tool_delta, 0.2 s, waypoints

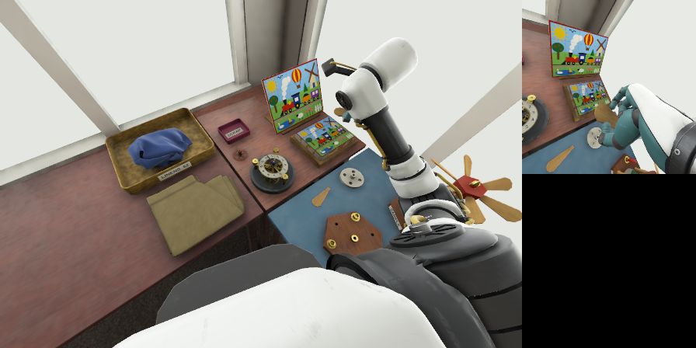R 249 397 471, 0 100 -1, 27 1 96, 18, tips 17 24 107, 17 68 108, 6 46 63, -10 43 55, -22 42 50. Base. Camera 732, 0 84 55, 100 0 0

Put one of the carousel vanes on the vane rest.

R497497498500500500485t500504498i501493497m500499501r500499500l501499501 B472492487
